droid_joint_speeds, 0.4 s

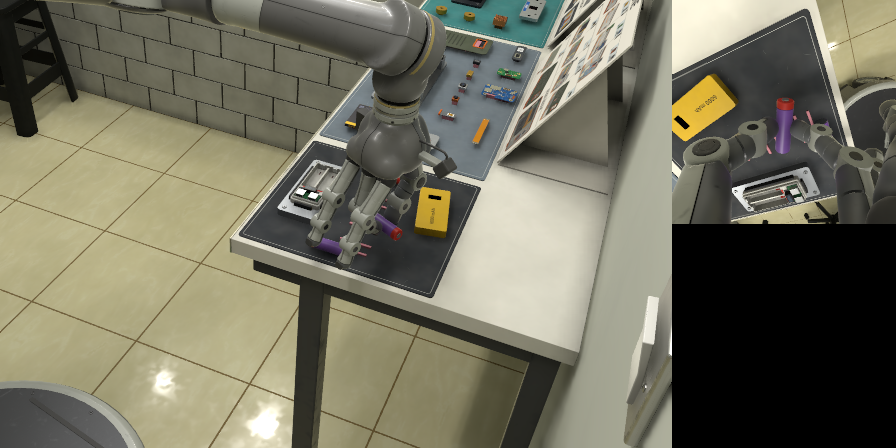R joints 6 108 -95 83 73 112 70, 480 -474 58, 2 -1 -100, -97 25 -3, 11, tips 0 -18 175, 30 106 170, 0 16 177, -30 107 170. Torso joints 863. Camera -306 -854 751, 67 39 -63, 55 -83 7

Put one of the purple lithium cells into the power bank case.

[-0.35, 0.09, -0.08, 0.28, -0.01, 0.18, 1.07, 1.00, 0.000, 0.000, 0.000, 0.000, -0.017, 0.010, 0.000, 0.000, 0.000, 0.000, -0.015, 0.007, 0.002]
